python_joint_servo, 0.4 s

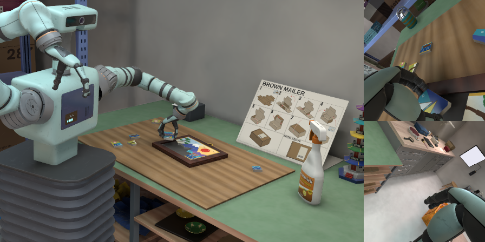R joints 28 134 3 96 155 -90 42, 363 -392 535, 0 0 -100, 100 0 0, 81, tips 13 -10 103, 18 89 104, 3 90 105. L joints -26 80 11 98 137 -137 -118, 168 568 68, 5 2 -100, 98 20 5, 43, tips 13 -11 105, 18 -66 105, 3 -67 105. Torso joints 315. Base. Camera 1137 -1366 874, -40 86 -32, 90 44 5
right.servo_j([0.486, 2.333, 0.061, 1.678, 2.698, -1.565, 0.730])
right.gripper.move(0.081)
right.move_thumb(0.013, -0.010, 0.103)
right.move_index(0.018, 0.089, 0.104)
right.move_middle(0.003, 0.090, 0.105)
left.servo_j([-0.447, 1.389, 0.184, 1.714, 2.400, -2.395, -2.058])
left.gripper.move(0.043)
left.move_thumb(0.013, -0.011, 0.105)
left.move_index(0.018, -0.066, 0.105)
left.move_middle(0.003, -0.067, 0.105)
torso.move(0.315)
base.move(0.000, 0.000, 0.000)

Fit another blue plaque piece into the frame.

right.servo_j([0.485, 2.331, 0.059, 1.681, 2.695, -1.563, 0.730])
left.servo_j([-0.259, 1.352, 0.073, 1.766, 2.267, -2.443, -2.199])
left.gripper.move(0.028)
left.move_thumb(0.014, -0.022, 0.104)
left.move_index(0.018, -0.059, 0.104)
left.move_middle(0.003, -0.063, 0.104)
torso.move(0.316)
